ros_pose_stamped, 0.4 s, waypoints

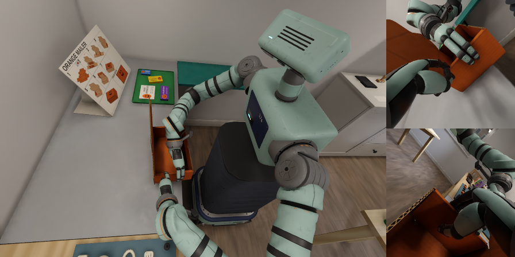R 395 120 820, -3 26 -97, -13 96 26, 26, tips 12 21 104, 18 59 105, 4 59 105. L 451 185 831, 12 -23 -97, -16 96 -24, 0, tips 27 -66 79, 24 -97 99, 5 -33 53. Base. Camera 454 410 1486, -16 -61 -78, -99 7 14
right_pose: {position: {x: 0.3952, y: 0.1197, z: 0.8198}, orientation: {x: 0.067, y: -0.989, z: -0.130, w: 0.007}}
right_gripper: {position: 0.0258}
right_thumb: {thumb_x: 0.0122, thumb_y: 0.0207, thumb_z: 0.1041}
right_index: {index_x: 0.0180, index_y: 0.0591, index_z: 0.1052}
right_middle: {middle_x: 0.0036, middle_y: 0.0593, middle_z: 0.1052}
left_pose: {position: {x: 0.4514, y: 0.1850, z: 0.8308}, orientation: {x: -0.087, y: 0.988, z: -0.119, w: 0.048}}
left_gripper: {position: 0.0000}
left_thumb: {thumb_x: 0.0272, thumb_y: -0.0658, thumb_z: 0.0794}
left_index: {index_x: 0.0244, index_y: -0.0971, index_z: 0.0994}
left_middle: {middle_x: 0.0046, middle_y: -0.0334, middle_z: 0.0533}
base: {forward: 0.0000, left: 0.0000, turn_left: 0.000}

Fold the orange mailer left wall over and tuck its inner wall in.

right_pose: {position: {x: 0.4042, y: 0.0890, z: 0.8744}, orientation: {x: 0.068, y: -0.993, z: -0.092, w: -0.020}}
right_gripper: {position: 0.0448}
right_thumb: {thumb_x: 0.0132, thumb_y: 0.0083, thumb_z: 0.1042}
right_index: {index_x: 0.0181, index_y: 0.0699, index_z: 0.1051}
right_middle: {middle_x: 0.0035, middle_y: 0.0703, middle_z: 0.1052}
left_pose: {position: {x: 0.4763, y: 0.1839, z: 0.8280}, orientation: {x: -0.083, y: 0.990, z: -0.102, w: 0.048}}
left_thumb: {thumb_x: 0.0279, thumb_y: -0.0654, thumb_z: 0.0800}
left_index: {index_x: 0.0235, index_y: -0.0771, index_z: 0.1054}
left_middle: {middle_x: 0.0046, middle_y: -0.0335, middle_z: 0.0533}
base: {forward: 0.0000, left: 0.0003, turn_left: 0.000}
